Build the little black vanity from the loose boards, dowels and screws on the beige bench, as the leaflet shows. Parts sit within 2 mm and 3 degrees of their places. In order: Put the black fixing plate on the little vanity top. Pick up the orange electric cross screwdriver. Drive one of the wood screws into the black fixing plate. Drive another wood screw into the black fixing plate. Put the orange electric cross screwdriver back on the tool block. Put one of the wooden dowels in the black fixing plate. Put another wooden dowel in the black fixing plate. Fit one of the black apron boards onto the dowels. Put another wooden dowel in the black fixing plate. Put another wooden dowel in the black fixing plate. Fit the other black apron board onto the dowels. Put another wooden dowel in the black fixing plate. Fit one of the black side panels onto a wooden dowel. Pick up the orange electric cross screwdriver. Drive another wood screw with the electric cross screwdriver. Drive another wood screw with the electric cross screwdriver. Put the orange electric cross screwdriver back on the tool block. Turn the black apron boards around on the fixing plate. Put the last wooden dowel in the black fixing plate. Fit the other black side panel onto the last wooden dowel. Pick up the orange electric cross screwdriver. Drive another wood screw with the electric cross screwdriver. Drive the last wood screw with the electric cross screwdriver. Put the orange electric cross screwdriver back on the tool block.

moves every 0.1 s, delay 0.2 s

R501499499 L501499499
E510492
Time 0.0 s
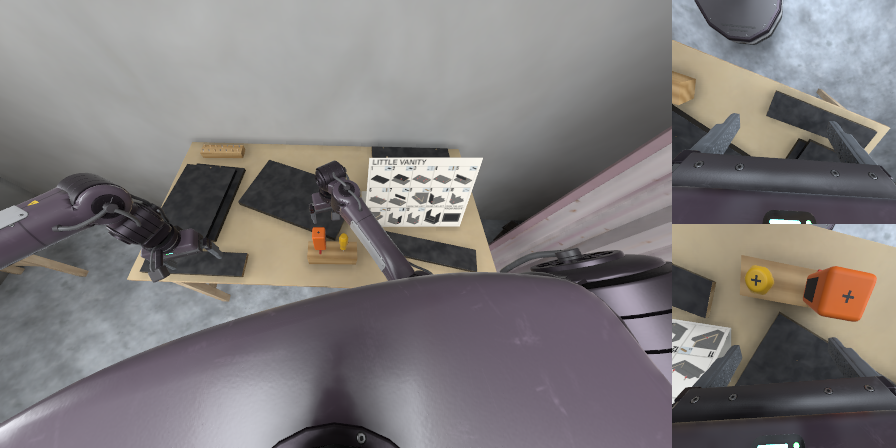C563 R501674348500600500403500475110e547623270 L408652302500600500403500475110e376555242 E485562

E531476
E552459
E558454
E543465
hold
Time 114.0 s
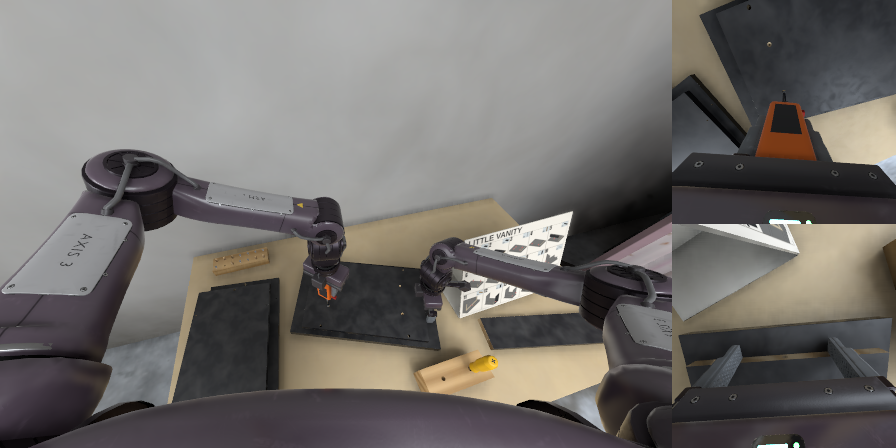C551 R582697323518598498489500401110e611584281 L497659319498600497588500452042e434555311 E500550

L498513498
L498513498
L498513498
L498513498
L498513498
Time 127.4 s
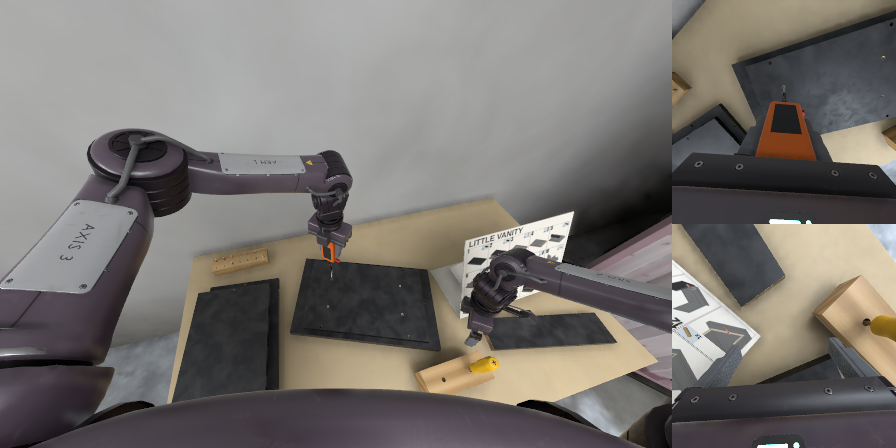C551 R605682300516598492455500411110e629567259 L500647343499600497588500453042e441549310 E500550

L499502499
L498505498
L498506499
L498505499
L498503499
hold
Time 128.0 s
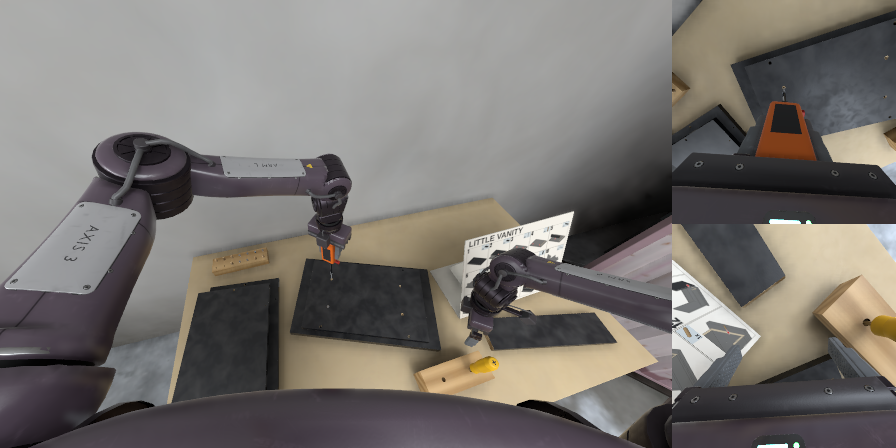C551 R605682300516598492455500411110e629567259 L499649343499600497588500453042e441550310 E500550

hold
hold
L499499498
L499500498
L499502499
L499503499
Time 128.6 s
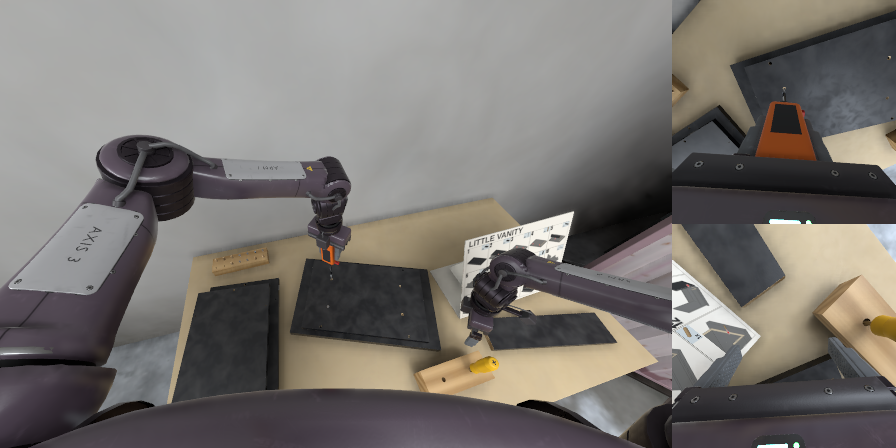C551 R605682300516598492455500411110e629567259 L499651343499600497588500453042e441551310 E500550

L499503498
L499503498
L499504499
L499504499
L499503499
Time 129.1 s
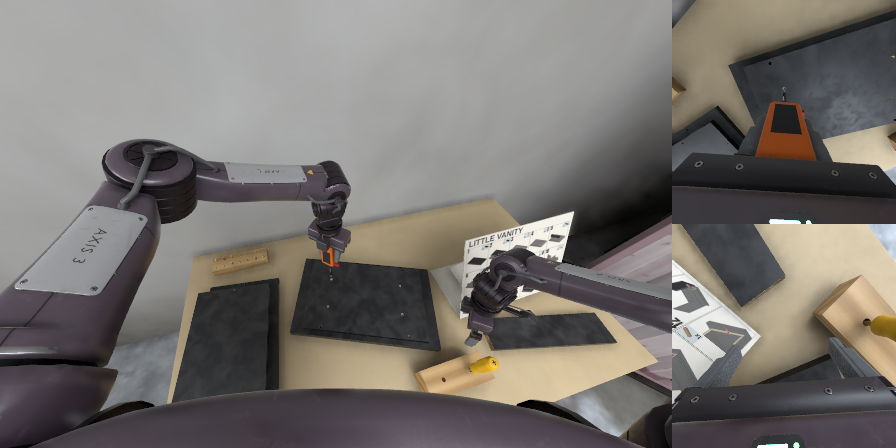C551 R605682300516598492455500411110e629567259 L499653343499600497588500453042e442552310 E500550

L499503499
L499503498
hold
hold
hold
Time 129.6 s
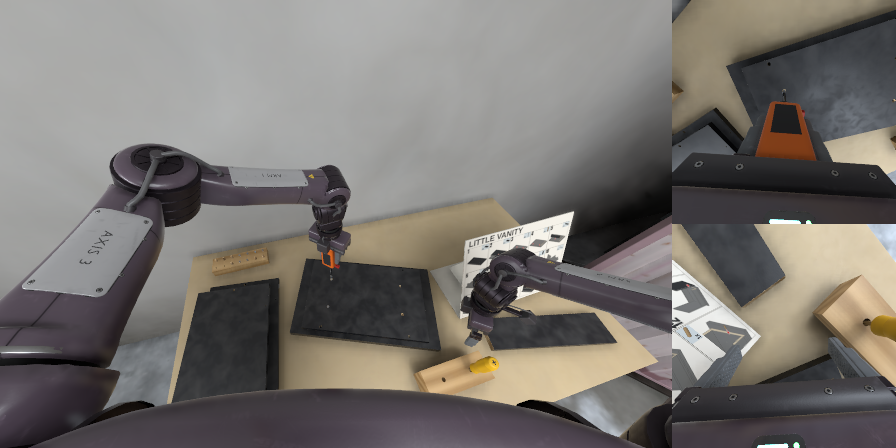C551 R605682300516598492455500411110e629567259 L499656343499600497588500453042e442554310 E500550

L498499499
L499502498
L499505498
L499506497
L498509497
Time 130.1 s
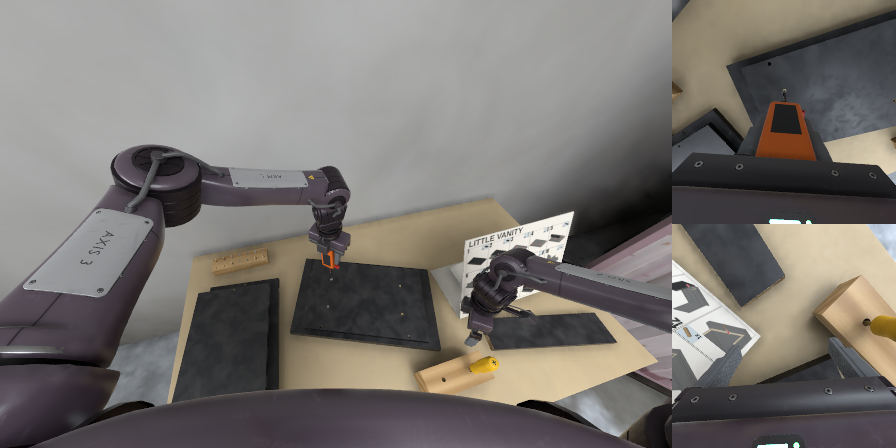C551 R605682300516598492455500411110e629567259 L499657343499600497588500453042e442554310 E500550

L498512497
L498513497
L497514497
L497514497
hold
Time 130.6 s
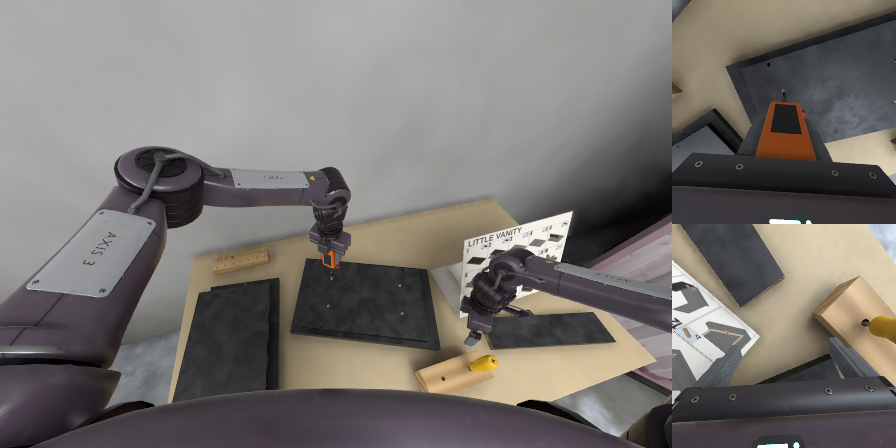C551 R605682301516598492455500411110e629567260 L500657344499600498588500453042e443555312 E500550

L498515496
hold
hold
hold
hold
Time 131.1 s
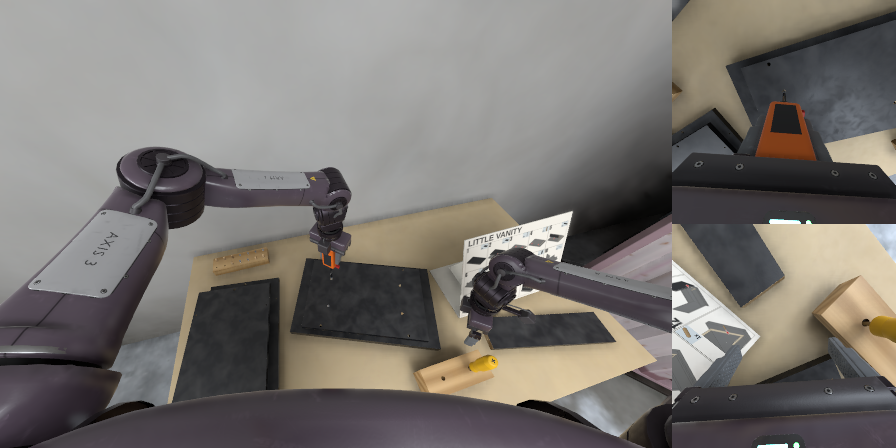C551 R605682302516598492455500411110e629567261 L499657344499600498589500454042e443555312 E500550

L498514497
L498514497
L498514496500501500500
L498514496
L497514497
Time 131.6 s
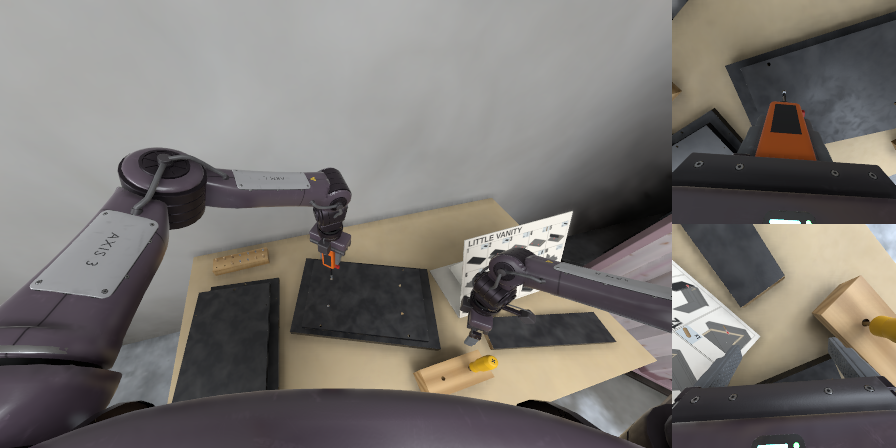C551 R605682301516598492455500411110e629567261 L499658344498600498589500454042e444556312 E500550

L497514497
L497515497
hold
hold
L498515497
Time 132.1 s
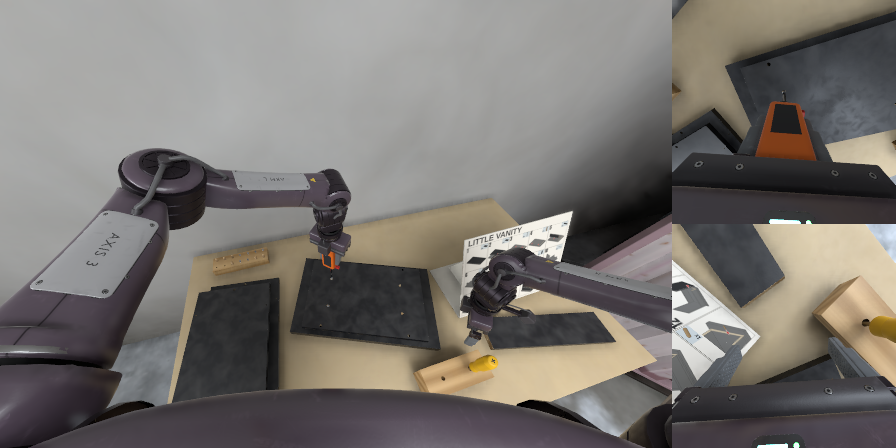C551 R605682302516598492455500411110e629567261 L499658344499600498589500454042e443556312 E500550

hold
hold
hold
L497515497
hold
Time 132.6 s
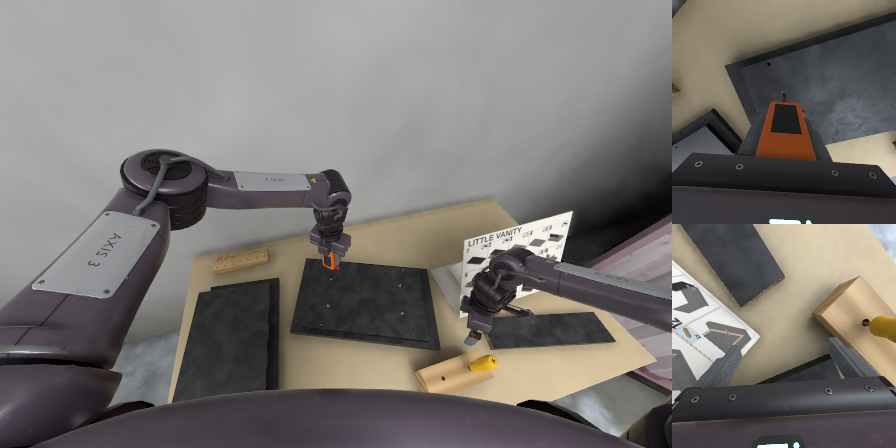C551 R605682302516598492455500411110e629567261 L499659344498600498589500454042e444556312 E500550

hold
hold
L498515497
hold
hold
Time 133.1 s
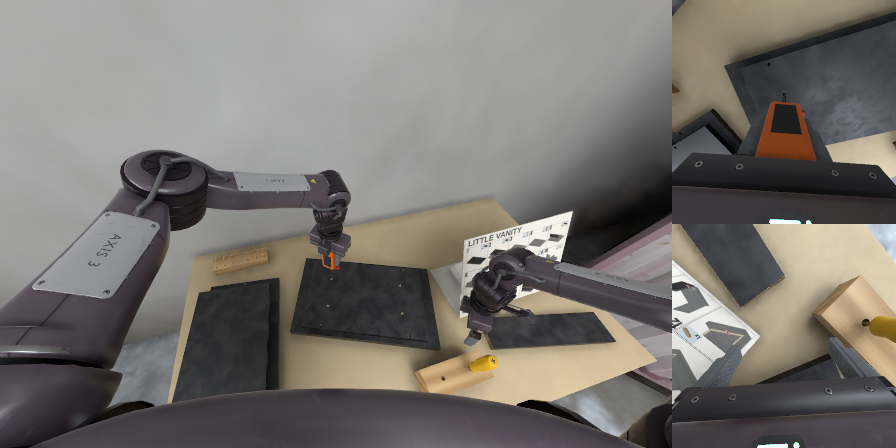C551 R605682302516598492455500411110e629567261 L499659344499600498589500454042e444556312 E500550

hold
L498515497
hold
hold
hold
